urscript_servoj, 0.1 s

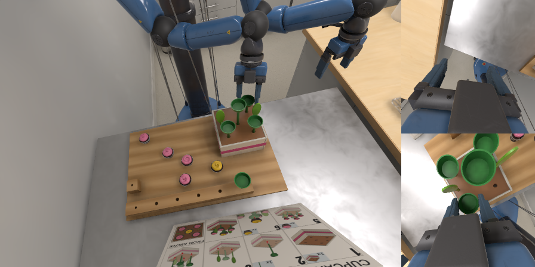R joints -57 27 80 -24 -100 71, 449 183 164, 39 -13 -91, -34 -94 0, 47. L joints 45 13 102 0 -115 -33, 375 512 147, 0 0 -100, 21 -98 0, 94. Torso joints 812. Base. Camera 860 34 697, -52 -5 -86, 15 98 -15
servoj([-0.9887, 0.4770, 1.3881, -0.4150, -1.7405, 1.2367]) # right
rq_move(127) # right
servoj([0.7864, 0.2193, 1.7854, -0.0019, -2.0033, -0.5806]) # left
rq_move(0) # left
set_torso([0.812])
set_base([0.000, 0.000, 0.0000])

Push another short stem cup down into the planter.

servoj([-0.9894, 0.4788, 1.3822, -0.4162, -1.7403, 1.2468]) # right
rq_move(87) # right
servoj([0.7862, 0.2202, 1.7844, -0.0019, -2.0037, -0.5804]) # left
set_base([0.000, 0.000, 0.0001])
